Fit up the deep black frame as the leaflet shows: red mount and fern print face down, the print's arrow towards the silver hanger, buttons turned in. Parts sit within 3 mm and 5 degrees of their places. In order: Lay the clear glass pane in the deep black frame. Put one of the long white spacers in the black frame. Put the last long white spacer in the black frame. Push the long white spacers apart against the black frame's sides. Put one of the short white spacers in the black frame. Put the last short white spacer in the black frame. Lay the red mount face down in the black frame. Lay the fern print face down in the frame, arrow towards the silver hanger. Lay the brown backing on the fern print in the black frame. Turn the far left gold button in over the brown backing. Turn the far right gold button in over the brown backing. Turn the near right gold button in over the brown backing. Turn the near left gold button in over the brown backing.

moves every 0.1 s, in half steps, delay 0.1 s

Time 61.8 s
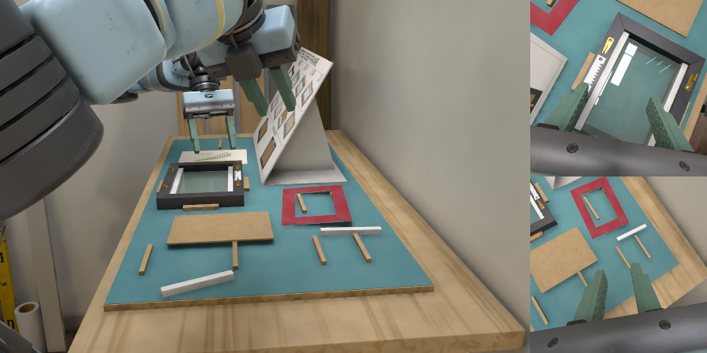C520 R505534403535583543592480465029e464512310 L473572493520585451407500463070e400547560

R544562546507564510500 L555494558496440496500
R544568546505564509500e543500572 L548496554497446494500e485490508
R546574545507562507500 L537496542499458496500
R544576543508562506500 L525496528499470496500
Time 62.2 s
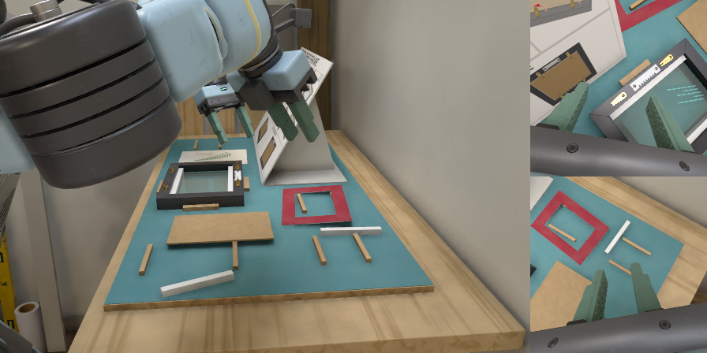C520 R515548413545585528567488427029e473513324 L485570505541583462432500427070e396545562

R544582543510564508500 L512498511499484499500
R544586543508562506500 L503500503
R541586536507556505500
R534578529508546503500e516532566
